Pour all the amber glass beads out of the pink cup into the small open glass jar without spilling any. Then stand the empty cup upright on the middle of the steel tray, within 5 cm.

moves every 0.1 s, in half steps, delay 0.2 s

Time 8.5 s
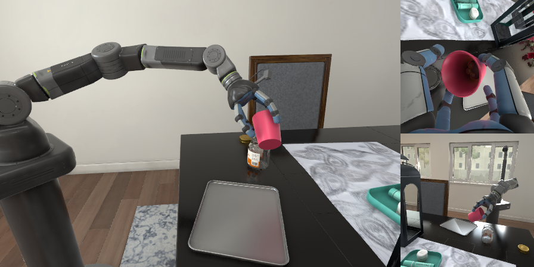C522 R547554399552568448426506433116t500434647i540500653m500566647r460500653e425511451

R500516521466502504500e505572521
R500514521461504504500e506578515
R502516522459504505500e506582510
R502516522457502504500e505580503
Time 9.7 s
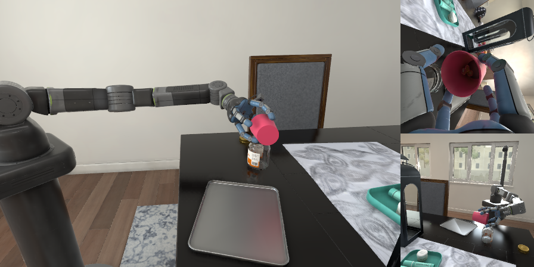C522 R548559408547525415425459447116t500434647i540500653m500566647r460500653e427545454

R500498504484500500500
R501500507486500501500
R501500507486500501500
R501500507486500501500
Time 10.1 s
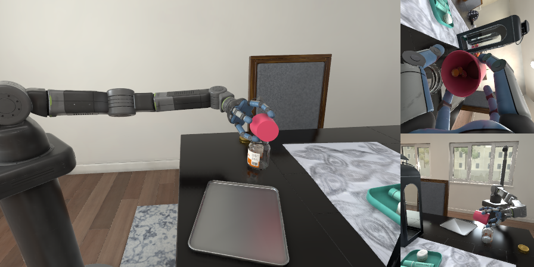C522 R548558409546515413426453452116t500434647i540500653m500566647r460500653e428549452

R499498506484500500500
R501498507486500501500
R501500507486500501500
R502500505487500502500
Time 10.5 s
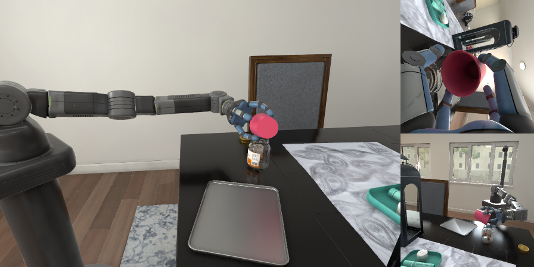C522 R548558410546507412426448457116t500434647i540500653m500566647r460500653e429551449

R501500503
R499498502496500500500
R499500502
hold
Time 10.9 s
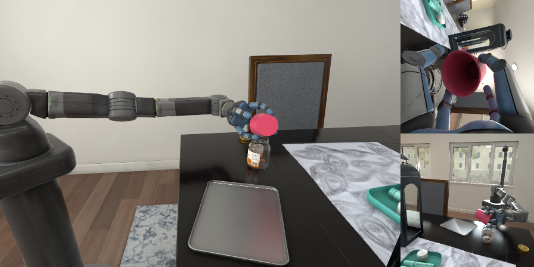C522 R548558411546502411427445461116t500434647i540500653m500566647r460500653e430551448

hold
hold
R500494496507500499500
R499490488517500498500
R497486480527502496500
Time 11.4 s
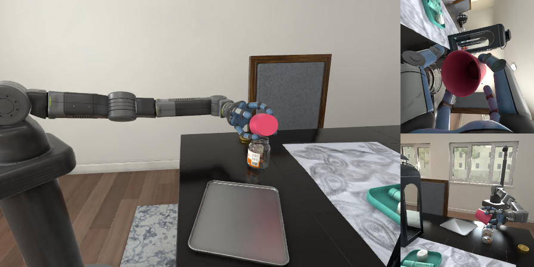C522 R548558411546501411427444461116t500434647i540500653m500566647r460500653e430552448

R495486472532502495500
R491484466538502493500
R487486461541502492500
R483488456543502492500
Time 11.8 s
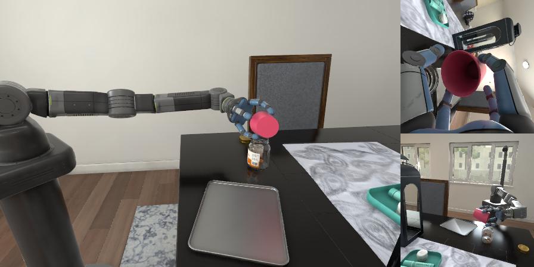C522 R548556408546513412425452454116t500434647i540500653m500566647r460500653e428549452

R482490454542502493500
R480492448542502493500
R478494447542502493500
R477498446543502492500
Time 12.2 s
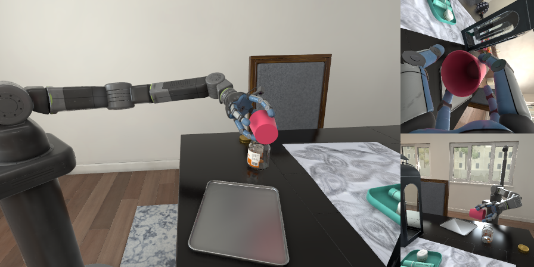C522 R545554400546534418422470444116t500434647i540500653m500566647r460500653e425543458

R475500445543502492500
R474502443542502493500
R471502444542502493500
R471506444542502493500
